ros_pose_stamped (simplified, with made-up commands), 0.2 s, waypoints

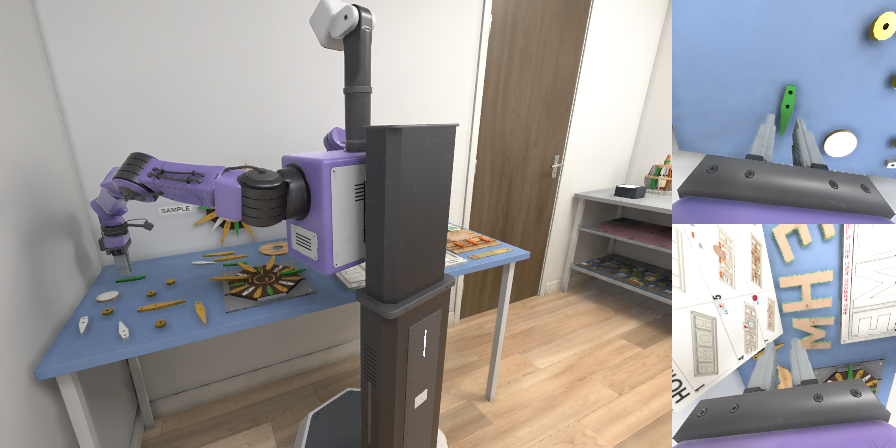R 399 -210 197, 0 0 -100, -97 26 0, 21. L 611 484 36, 0 0 -100, -96 27 0, 27. Base. Camera -526 516 455, 76 -58 -29, -62 -79 -2
right_pose: {position: {x: 0.3994, y: -0.2101, z: 0.1972}, orientation: {x: 0.609, y: -0.793, z: -0.001, w: 0.001}}
right_gripper: {position: 0.0210}
left_pose: {position: {x: 0.6112, y: 0.4838, z: 0.0364}, orientation: {x: -0.604, y: 0.797, z: 0.000, w: 0.001}}
left_gripper: {position: 0.0266}
base: {forward: 0.0000, left: 0.0000, turn_left: 0.000}

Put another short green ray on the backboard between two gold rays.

right_pose: {position: {x: 0.3992, y: -0.2101, z: 0.1971}, orientation: {x: 0.609, y: -0.793, z: -0.001, w: 0.002}}
left_pose: {position: {x: 0.6100, y: 0.4844, z: 0.0185}, orientation: {x: -0.606, y: 0.795, z: 0.000, w: 0.000}}
